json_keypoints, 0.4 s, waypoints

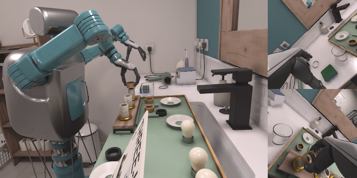R 425 54 140, 0 0 -100, 98 -20 0, 40, tips 15 18 125, 24 73 125, 6 73 126. L 428 333 227, 0 0 -100, -100 0 0, 96, tips 15 12 123, 21 -106 124, 4 -106 125. Base. Camera 567 -836 368, -14 95 -28, 99 11 -9
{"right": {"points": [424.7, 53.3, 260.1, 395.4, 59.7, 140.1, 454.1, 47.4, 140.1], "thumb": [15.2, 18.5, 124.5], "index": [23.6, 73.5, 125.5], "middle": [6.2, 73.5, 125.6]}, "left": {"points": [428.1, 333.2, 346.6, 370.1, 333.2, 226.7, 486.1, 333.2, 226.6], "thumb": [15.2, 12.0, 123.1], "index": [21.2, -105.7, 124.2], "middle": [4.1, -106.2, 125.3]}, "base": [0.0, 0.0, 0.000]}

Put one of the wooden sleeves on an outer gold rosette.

{"right": {"points": [424.7, 53.2, 252.5, 402.8, 58.1, 132.5, 446.8, 48.9, 132.5], "thumb": [16.2, 32.3, 122.4], "index": [22.9, 67.3, 124.5], "middle": [6.2, 67.4, 123.8]}}
